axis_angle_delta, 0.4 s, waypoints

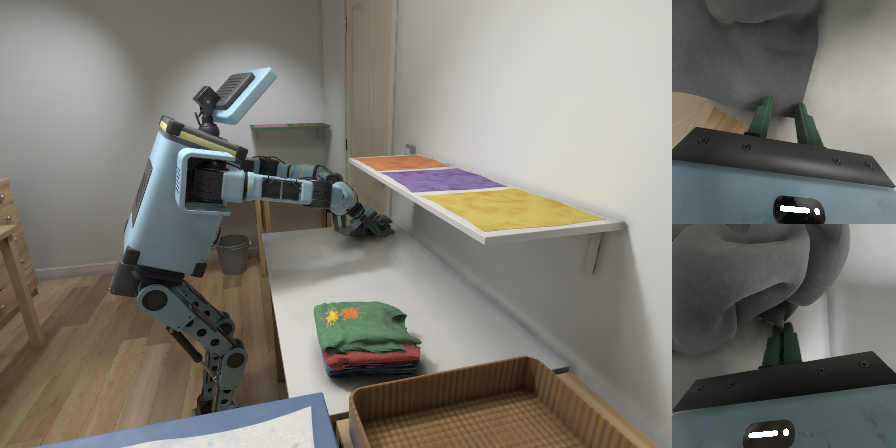R 734 -116 29, 65 -19 -74, 71 -21 67, 3. L 643 56 20, 3 -17 -98, -98 -18 0, 32. Base. Camera -117 -1399 598, 43 84 -33, 89 -46 -1

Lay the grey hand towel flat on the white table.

right position: 0.0 0.0 0.0; gripper: 0.0
left position: 0.0 -0.1 -0.4
base: 0.0 0.0 0.0
